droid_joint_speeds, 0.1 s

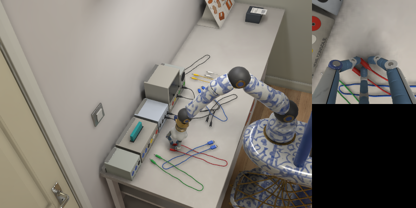R joints -25 41 1 99 -11 28 -151, 555 218 837, 24 3 -97, -97 -9 -24, 20, tips 0 -18 146, 16 9 146, -16 9 146. Torso joints 512. Base. Camera 68 1230 2287, 35 -61 -71, -90 -43 -8

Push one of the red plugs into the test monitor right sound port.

[0.00, 0.00, 0.00, 0.00, 0.00, 0.00, 0.00, 0.84, 0.000, 0.000, 0.000, 0.000, 0.000, 0.000, 0.009, -0.011, 0.000, 0.000, 0.000, 0.000, 0.00]
